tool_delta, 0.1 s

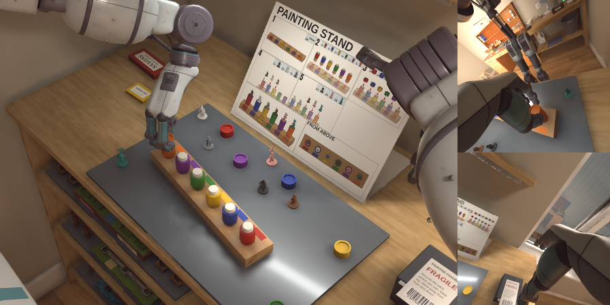R 325 598 622, 9 99 8, 82 -12 56, 119, tips 21 -14 152, 30 130 154, 6 130 155. L -133 899 973, 2 100 0, 33 -1 95, 21, tips 30 -37 153, 35 -81 155, 7 -76 152. Camera 997, 0 70 72, 100 0 0

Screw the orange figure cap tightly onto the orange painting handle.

R501501499500500500500t500500500i500500500 L502498507501502513485t495471489i497515496m500509496
